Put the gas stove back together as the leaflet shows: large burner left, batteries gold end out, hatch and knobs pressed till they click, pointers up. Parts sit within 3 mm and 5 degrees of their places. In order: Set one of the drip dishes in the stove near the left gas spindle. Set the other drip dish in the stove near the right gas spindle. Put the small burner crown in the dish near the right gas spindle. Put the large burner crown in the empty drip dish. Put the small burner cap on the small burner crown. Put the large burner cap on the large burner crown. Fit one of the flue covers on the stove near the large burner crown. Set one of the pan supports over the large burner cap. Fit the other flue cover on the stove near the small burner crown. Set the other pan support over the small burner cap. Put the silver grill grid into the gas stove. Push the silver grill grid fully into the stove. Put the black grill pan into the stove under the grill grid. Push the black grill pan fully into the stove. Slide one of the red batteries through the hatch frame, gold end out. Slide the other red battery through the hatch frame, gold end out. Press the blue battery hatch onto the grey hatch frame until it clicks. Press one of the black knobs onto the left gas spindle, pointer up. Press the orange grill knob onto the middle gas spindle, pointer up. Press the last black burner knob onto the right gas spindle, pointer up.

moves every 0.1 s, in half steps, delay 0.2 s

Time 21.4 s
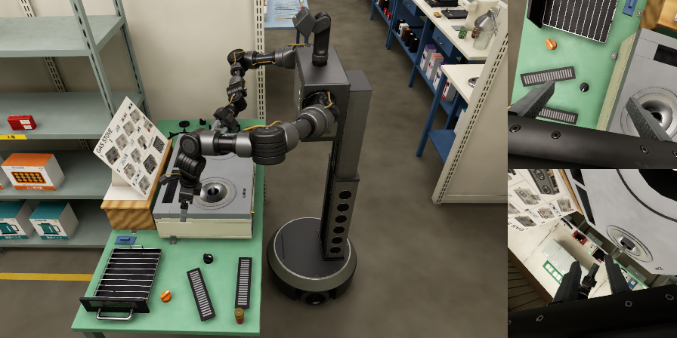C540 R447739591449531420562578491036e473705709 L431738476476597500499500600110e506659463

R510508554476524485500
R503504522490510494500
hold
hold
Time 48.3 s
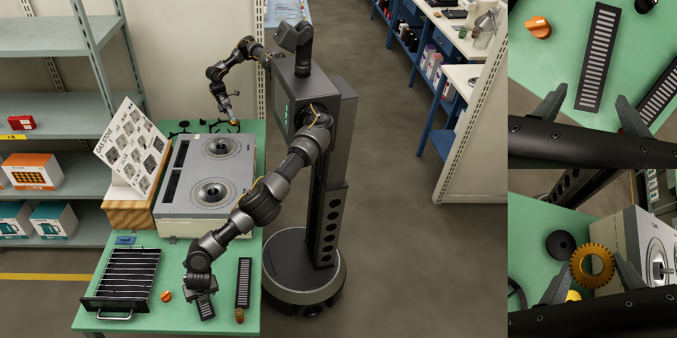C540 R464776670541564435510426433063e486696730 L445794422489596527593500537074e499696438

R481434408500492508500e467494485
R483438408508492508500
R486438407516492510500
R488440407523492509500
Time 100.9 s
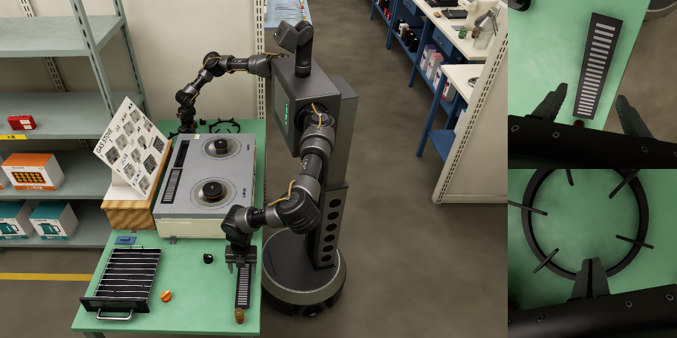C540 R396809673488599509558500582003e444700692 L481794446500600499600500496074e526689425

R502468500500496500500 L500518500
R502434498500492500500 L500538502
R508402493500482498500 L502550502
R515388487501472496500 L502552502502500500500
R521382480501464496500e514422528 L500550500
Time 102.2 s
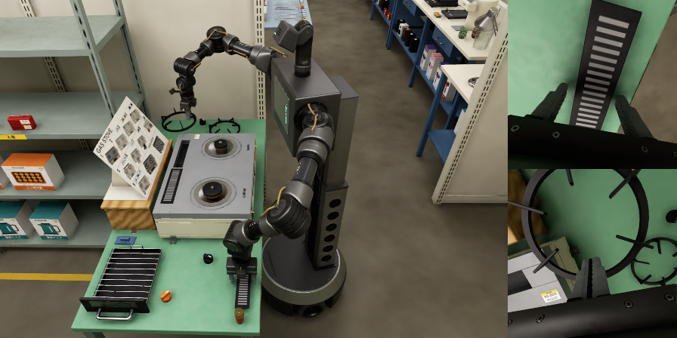C540 R405759660490599503510498599003e450670701 L481812447500600500600500496074e520699428

R539418425498464498500e500426461
R540422419498462498500e497432456
R542428413498462498500e494442452
R543434407498462500500e493446447
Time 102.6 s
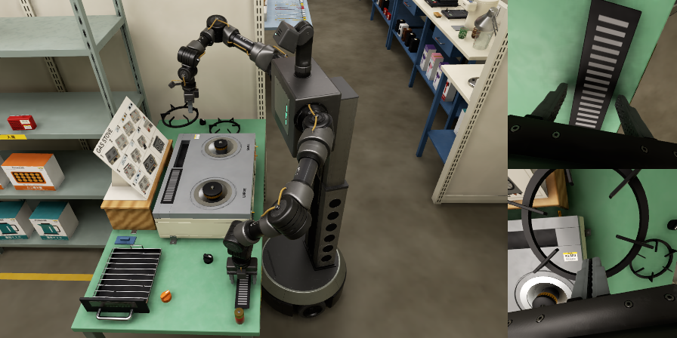C540 R412743649492600501488498599003e450655695 L481812447500600500600500496074e520699428

R544442403498464500500e498436436
R543448399498464500500e497436430
R543456397498464500500e494448425
R544466393498462502500e490464424
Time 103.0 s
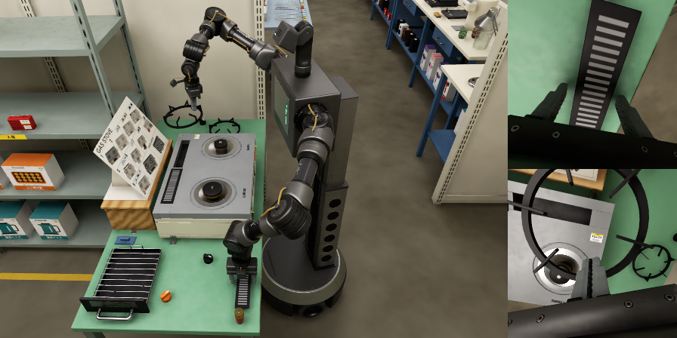C540 R421728629493600498459500591003e449643685 L481812447500600500600500496074e520699428

R544476393498462502500e489472420
R542488391496464499500e486480415
R540498390496464499500
R538508390496464501500
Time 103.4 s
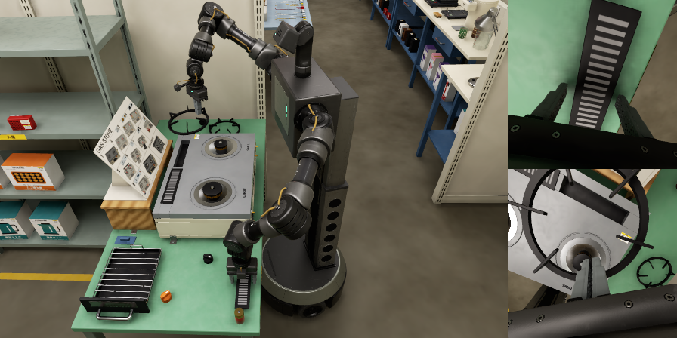C540 R429722610494600496439500579003e447634668 L481812446500600500600500496074e520699428

R536516389496464501500
R536528393496464501500
R533540397495464503500
R530552400495464503500
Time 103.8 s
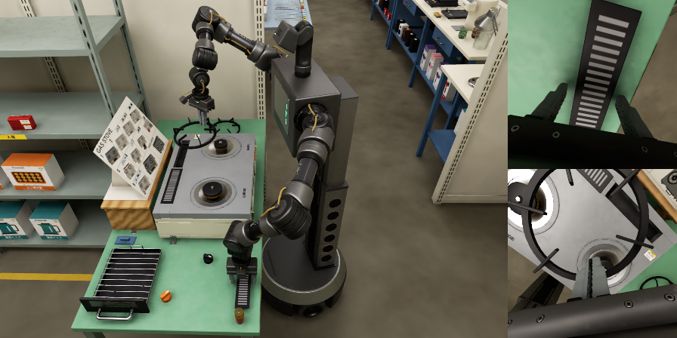C540 R438723585497600492419502558003e444633649 L481812447500600500600500496074e520699428

R525558405495464503500
R520568410495464503500
R518574418495464503500
R513574429495468503500
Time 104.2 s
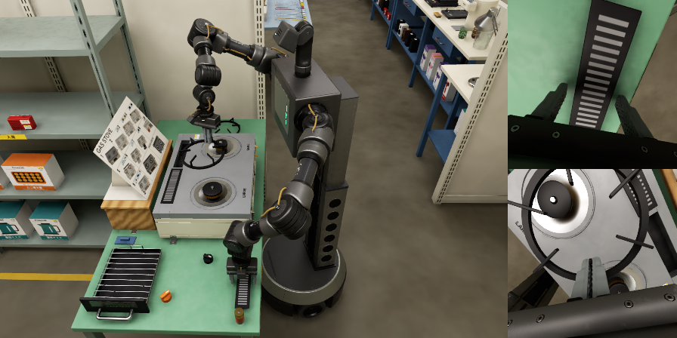C540 R444731566497599490408502539003e441640628 L481812446500600500600500496074e520699428

R511568441495472503500
R506558454495476503500
R503548466495480503500
R500530480
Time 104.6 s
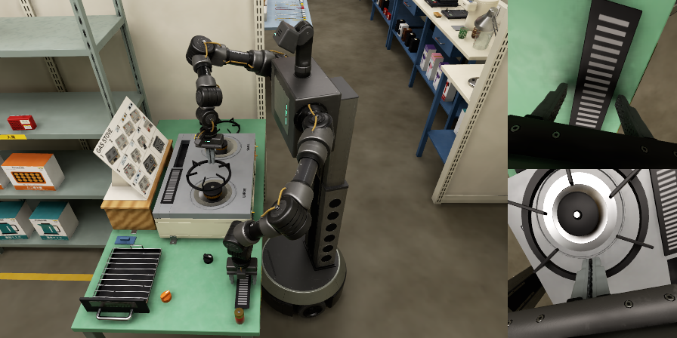C540 R447746550499599487401501515003e440652613 L481812446500600500600500496074e520699428

R501512494498496500500
R500500500
hold
hold
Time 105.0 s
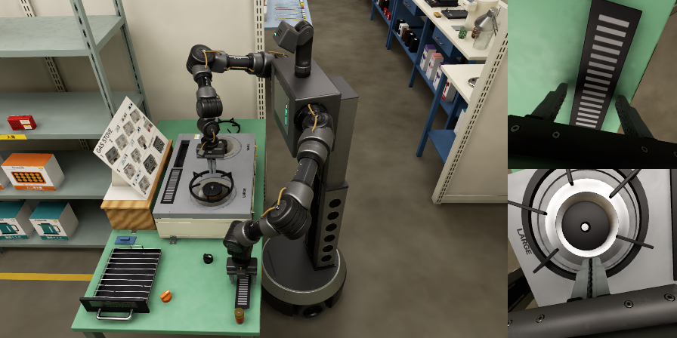C540 R448755543499599486400500504003e440657608 L481812446500600500600500496074e520699428

R502514502
R501530504
R501542504
R500540502
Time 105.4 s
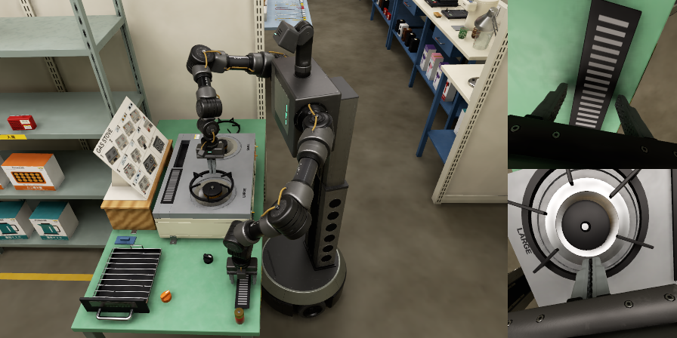C540 R448756544500599486400500504003e440658608 L481812446500600500600500496074e520699428

R502526500
hold
hold
hold
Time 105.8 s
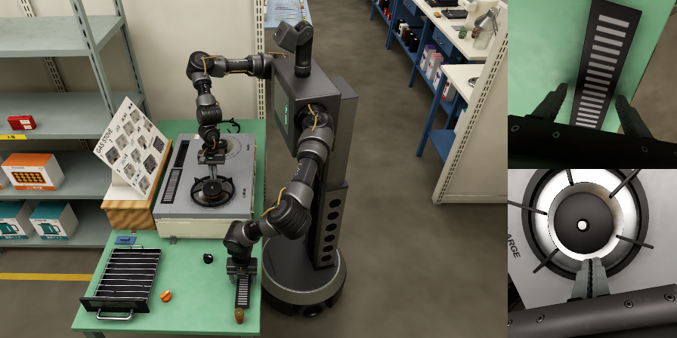C540 R448764544500599486400500504003e439664606 L481812446500600500600500496074e520699428

hold
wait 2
R500502500
R500506500498500502500
R500508500
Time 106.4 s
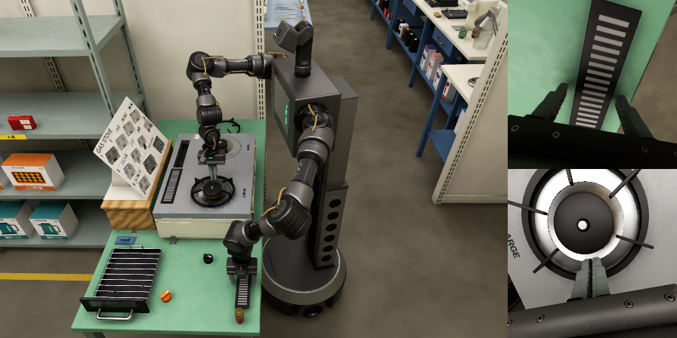C540 R448764544500599486400500504003e439664606 L481812446500600500600500496074e520699428

R500506502498502500500
R500506502
R500506500498500500500
R500498500
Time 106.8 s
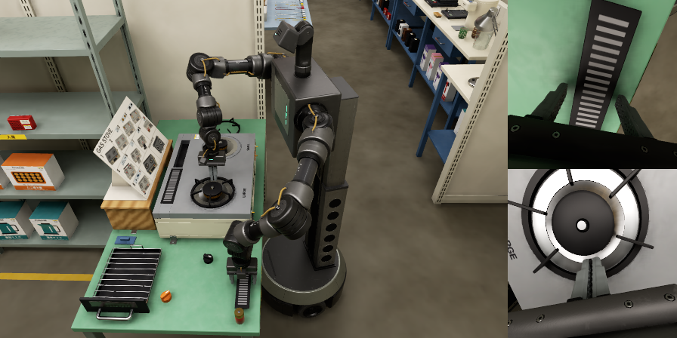C540 R448765544499599485400500504003e438665606 L481812446500600500600500496074e520699428

hold
hold
hold
hold
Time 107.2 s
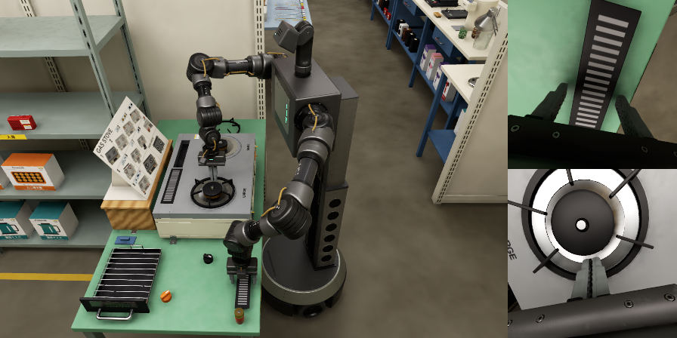C540 R448766544499599485400500504003e438666607 L481812446500600500600500496074e520699428

hold
R502500500500500500520 L500500500500500500460
R500500500 L500500500500500500460
L500500500500500500460
L500498500500500500460
L500498500500500500460
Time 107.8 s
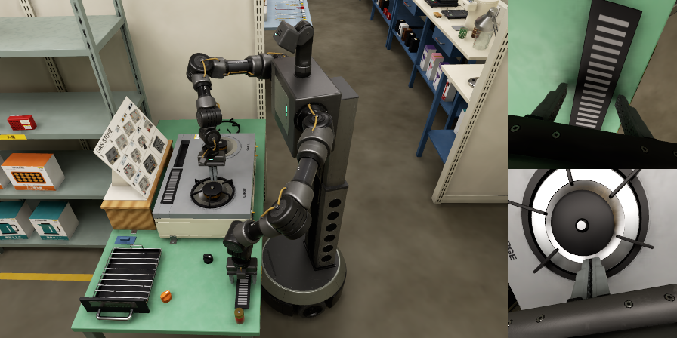C540 R448766544499599485400500504009e438666607 L481812446500600500600500496071e520699428

L500500502500500500490
L502498502500500500490
R502488502 L500478502500500500490
R501472504 L498448502
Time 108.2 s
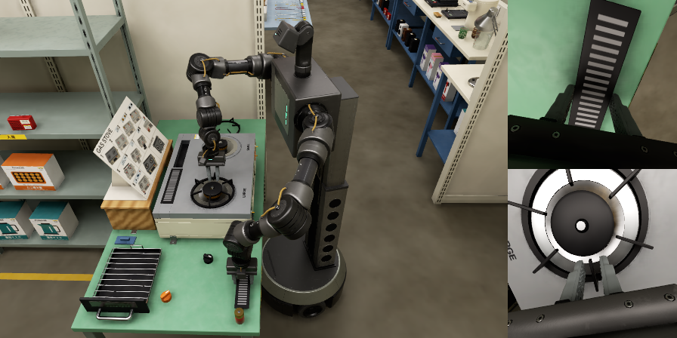C540 R448766544499599485400500504023e438666607 L481812446500600500600500496053e520699428

R501460504 L492420507500500502500
R501458504 L487404513
R502450502 L479398520499500504500
R500438502 L473400521499500504500e498452498
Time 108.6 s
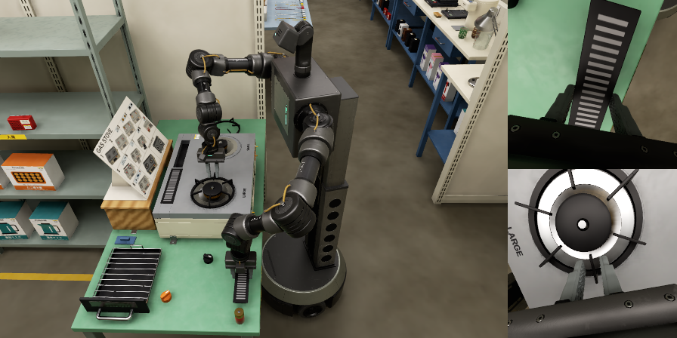C540 R448760544499599485400500504023e438662608 L480801447499600500600501496053e523694426

R500450502 L469402522499500504500
R500476500 L464404523500500502500
R500496500 L462404524499500504500
L458404524
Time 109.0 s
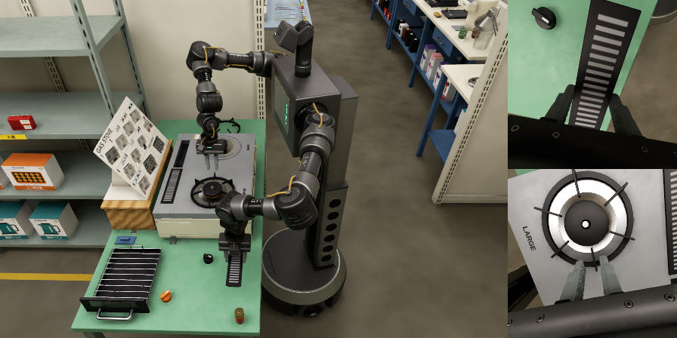C540 R448751545499599485400500504023e440655610 L475783451496600500600504496053e524685425

L458406524499500504500e475448513
L456408523499500504500e469426520
L458408524499500504500e470418524
L458406524499500504500e474424525
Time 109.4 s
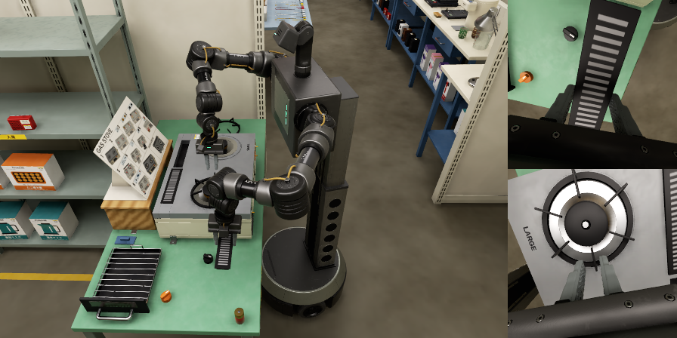C540 R448750544499599485400500504023e440654610 L467763456493600499600506496053e520676427

L460406524499500504500e478426528
L462406522499500504500e481430529
L474430515499500504500
L488466508
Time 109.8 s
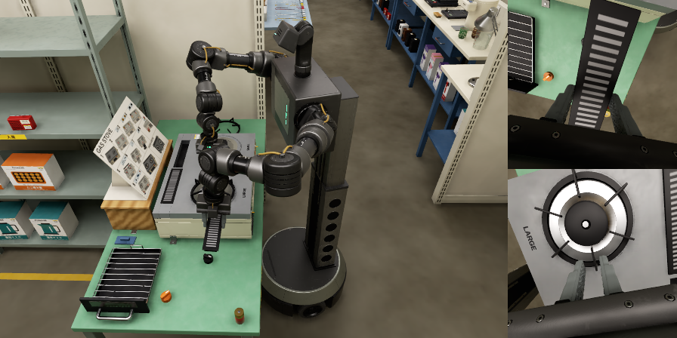C540 R448750545499599485400500504023e440654610 L458744460491600499599509496053e515660432

hold
hold
hold
hold
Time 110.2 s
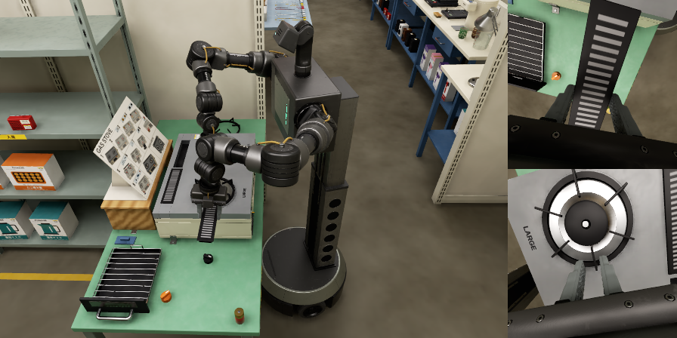C540 R448750545499599485400500504023e440654610 L455735462489599498599511496053e514654434

hold
hold
R502498502
L500500502
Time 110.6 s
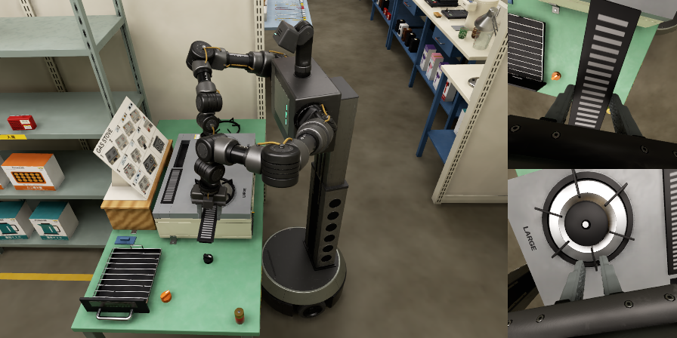C540 R448750544499599485400500504023e440654610 L455735462489599498599511496053e514654434

hold
hold
R500500502
B501500495
B504500483
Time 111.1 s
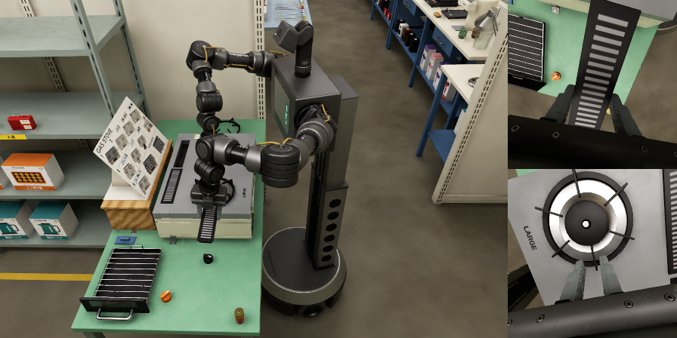C540 R448750545499599485400500504023e440654610 L455736462489599498599511496053e514654434

B508500467
R495502503 B512499452
R493502507 L491500507 B515499440
B517499431
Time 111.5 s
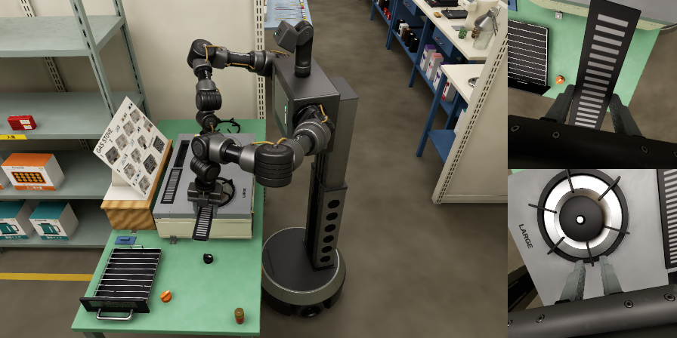C540 R446750549498599485400500508023e440654615 L449735466488599499599512492053e506654436

B518499425
R502498502 B518498422
L504496502 B518498423
B517499430
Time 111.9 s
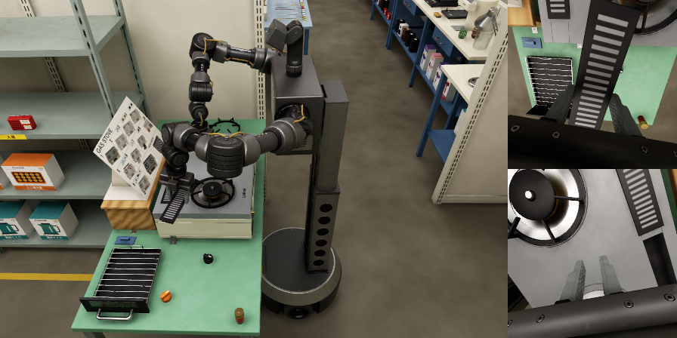C540 R433750569496599485404500527023e441654635 L421736488489599501596511474053e472654447

B515499440
B512499450
B509499464
L505498495 B505499481
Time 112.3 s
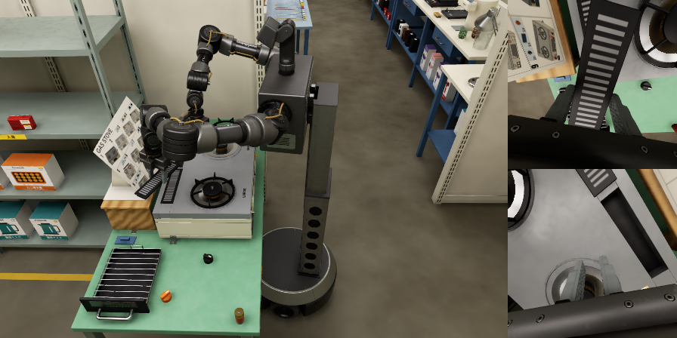C540 R426750594493599486411500546023e446654656 L397735516489599503589511455053e439654466

R505498495
L506498492
R502498493
R499500498
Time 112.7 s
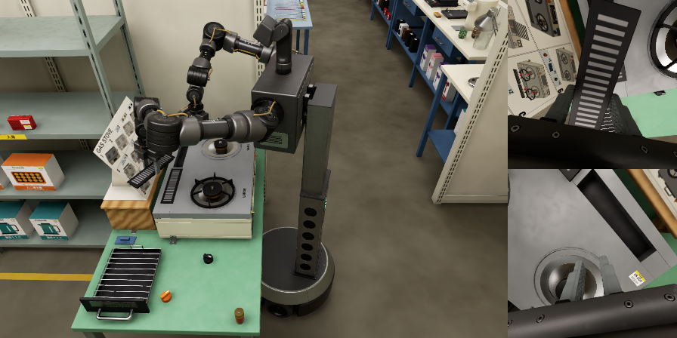C540 R425750603492599487415500552023e450654664 L391735527490599503585511449053e429654474

hold
hold
hold
hold
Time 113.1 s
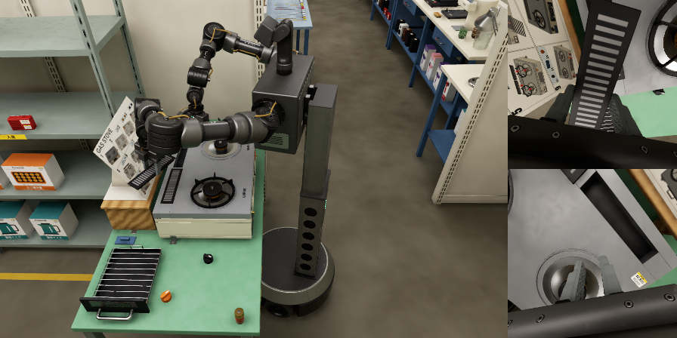C540 R425750601492599487414500552023e449654663 L391735526489599504585511449053e430654473

L501500498
hold
R500500508500500500507 L502502508 B500500500
R505506546503500497500 L512512547499492498500
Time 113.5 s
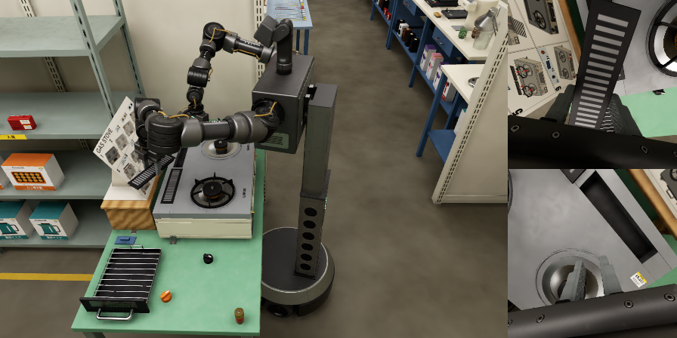C540 R425750601492599487414500552023e449654663 L391735526489599504585511449053e430654473

R513512586507500496500 L524524587501484496500
R516516612509500495500 L531526614501482496500
R514520619509500495500 L534522621501480496500e452494600
R513524615508502493500 L536518621501480496500e456492607
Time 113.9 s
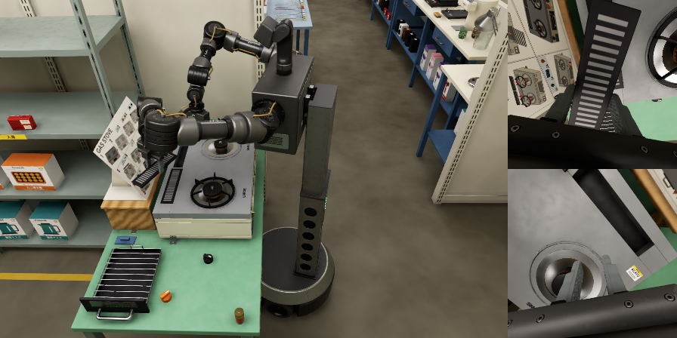C540 R426751609494599490414500552030e450654669 L393738533491599503588510454053e425654479

R513526607508502493500 L536518615500480494500e461498607
R514528604509500495500 L537520612501480496500e466506610
R512532605509500495500 L535522611501480496500e473510612
R512536605509500495500 L535526611501480496500e478516611
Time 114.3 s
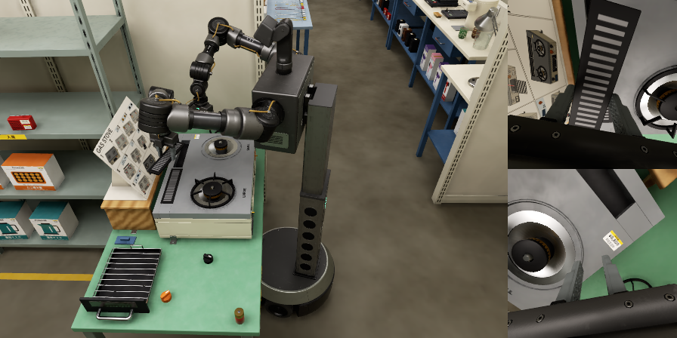C540 R429756633498600495415500552030e454655683 L400742558493600502594507467053e416653500

R512540605509500495500 L533532613500478494500e483524613
R512544603507500496500 L532542609501478496500e488536614
R510548599507502496500e522536554 L529552600499480496500e492546607
R512552597507502496500e522548554 L526562582499480496500e496550591
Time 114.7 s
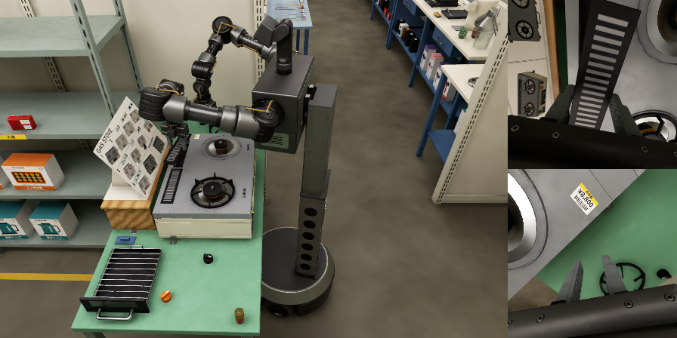C540 R431763654501600501415500552030e459659695 L407748581497600501598503481053e411656524

R513556592509500495500e524562553 L521562563501482496500e498550570
R511562588507500496500e523566550 L510540535e501532537
R510568585507500496500e523562541 L503514512
R512574578508500498500e523574537
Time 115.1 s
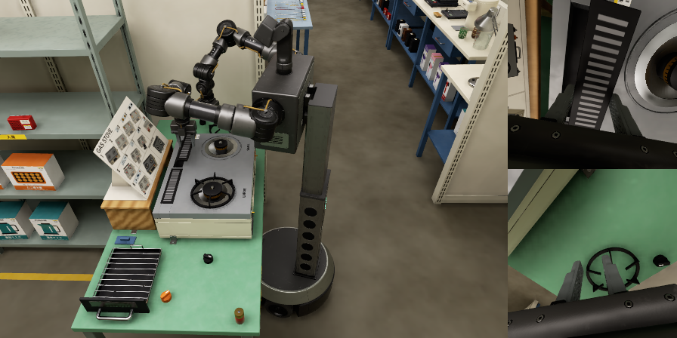C540 R433772672504600505415500553030e463668707 L412759597500600499600500494053e410666543

R512576569508500498500e524586531
R511572557506502498500e516572520
R507562546506502498500e511550509
R503536524e505526503
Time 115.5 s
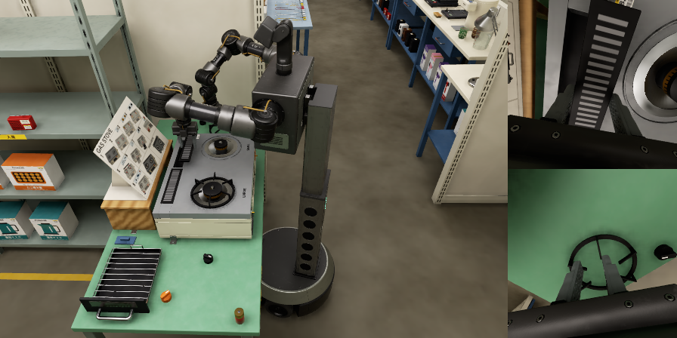C540 R436787688506599510415500553030e468684715 L413762600500600500600500496053e410668544

R500512506e499506498
R499498498e500500500
hold
hold
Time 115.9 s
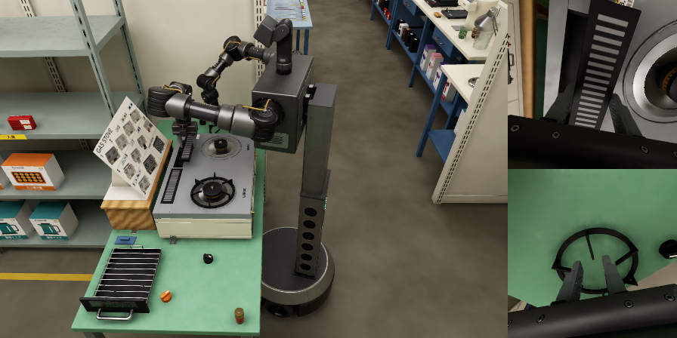C540 R437797697508599513415500553030e469690716 L413762600500600500600500496053e410667544

hold
L500500500
hold
R499500496 L499500496
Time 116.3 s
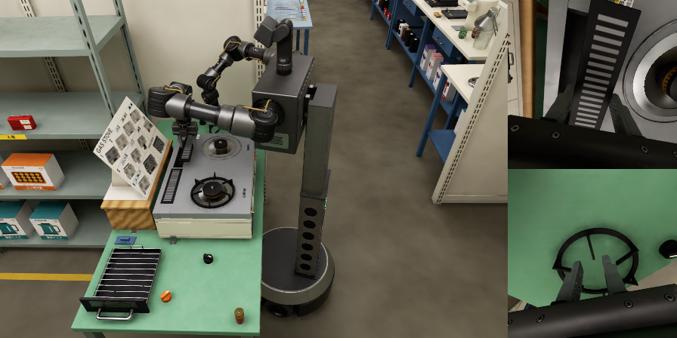C540 R437797696508599513415500553030e470690716 L413762600500600500600500496053e410668544

hold
hold
hold
L476502497495500512500
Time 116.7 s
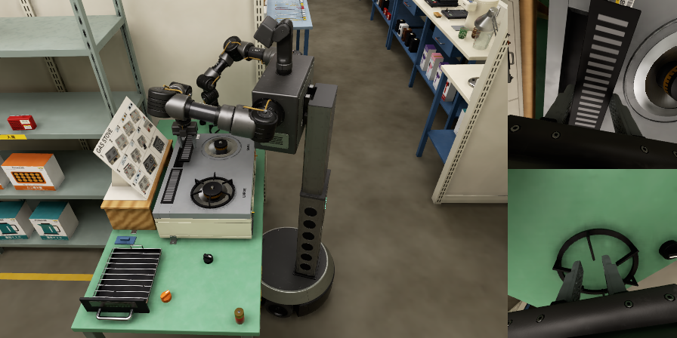C540 R437797696508599513415500553030e469691716 L413762600500600500600500496053e410668544

L454506493492500523500
L448514492493500525500
L459518495494500521500
L476514497498500513500
